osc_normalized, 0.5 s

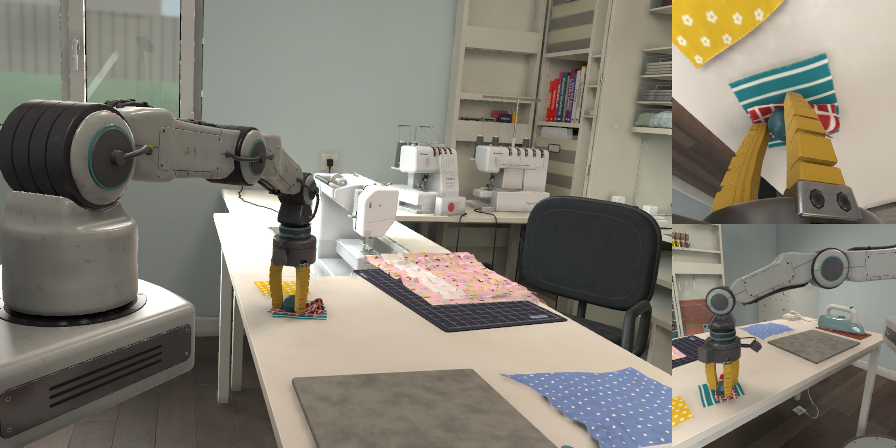R 653 115 12, 4 1 -100, 51 -86 1, 38. Camera -347 -562 412, 85 50 -18, 51 -86 6

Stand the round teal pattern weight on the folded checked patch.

[-0.026, -0.008, 0.242, 0.003, 0.035, 0.000, -0.11]
